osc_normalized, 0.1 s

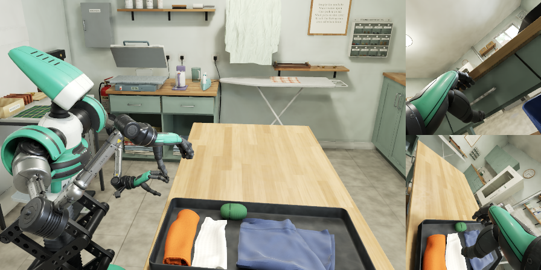R 534 -233 408, 29 11 -95, 61 75 27, 75, tips 15 2 124, 21 91 125, 4 92 125, -13 92 122, -27 90 109. L 396 198 63, 89 0 -46, -46 2 -89, 70, tips 15 -4 124, 21 -89 126, 4 -89 125, -13 -90 122, -28 -92 108. Base. Camera 697 -1182 879, -7 93 -37, 100 8 0

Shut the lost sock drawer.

[0.008, -0.056, 0.035, 0.004, 0.001, -0.034, -0.57, 0.000, 0.000, 0.000, 0.000, 0.000, 0.000, 0.000, 0.000, 0.000, 0.000, 0.000, 0.000, 0.000, 0.000, 0.000, -0.020, -0.002, 0.029, 0.000, 0.057, -0.003, -0.47, 0.000, 0.000, 0.000, 0.000, 0.000, 0.000, 0.000, 0.000, 0.000, 0.000, 0.000, 0.000, 0.000, 0.000, 0.000, 0.000, 0.000, 0.000]
